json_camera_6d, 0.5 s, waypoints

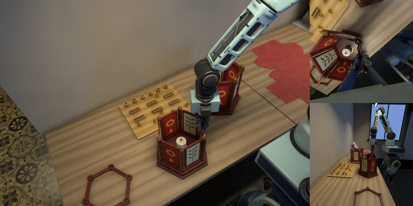R 185 93 931, 10 66 75, 100 -5 -9, 5. Base. Camera 984, -10 -66 -75
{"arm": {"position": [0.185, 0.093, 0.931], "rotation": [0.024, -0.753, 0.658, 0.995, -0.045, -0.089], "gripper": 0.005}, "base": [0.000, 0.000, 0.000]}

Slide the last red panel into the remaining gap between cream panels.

{"arm": {"position": [0.187, 0.095, 0.933], "rotation": [0.024, -0.753, 0.658, 0.995, -0.045, -0.088], "gripper": 0.000}, "base": [0.000, 0.000, 0.000]}
